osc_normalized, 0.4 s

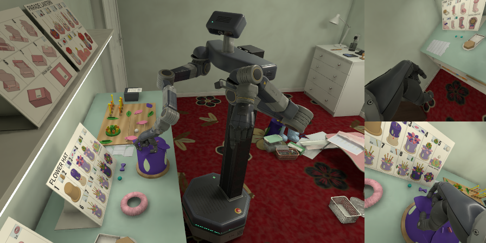R 549 165 975, 7 8 -99, 81 -59 1, 25, tips 16 20 106, 16 75 107, 6 44 64, -10 42 57, -22 41 52. L 302 520 1218, 0 0 -100, -64 -77 0, 26, tips 15 -18 125, 15 -75 126, 6 -44 74, -10 -40 66, -22 -39 60. Base. Camera 736 1095 1730, -32 -79 -53, -93 38 0

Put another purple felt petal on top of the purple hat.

[0.000, 0.000, 0.000, 0.000, 0.000, 0.000, 0.78, 0.000, 0.000, 0.000, 0.000, 0.000, 0.000, 0.000, 0.000, 0.000, 0.000, 0.000, 0.000, 0.000, 0.000, 0.000, 0.000, 0.000, 0.000, 0.000, 0.000, 0.000, 0.45, 0.000, 0.000, 0.000, 0.000, 0.000, 0.000, 0.000, 0.000, 0.000, 0.000, 0.000, 0.000, 0.000, 0.000, 0.000, 0.000, 0.000, 0.000]
